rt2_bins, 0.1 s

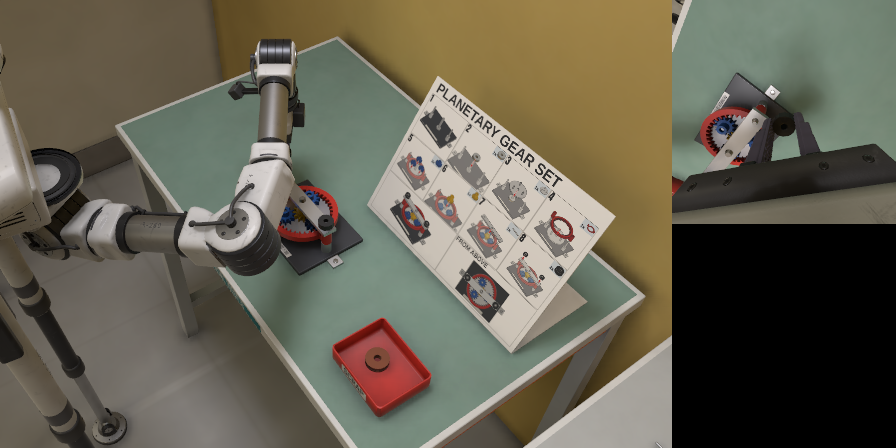R 676 57 964, 0 0 -100, 48 88 1, 29. Base. Camera 311 -909 1932, 29 59 -76, 90 -44 0

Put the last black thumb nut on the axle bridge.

0 125 122 131 128 128 168 255 128 128 128
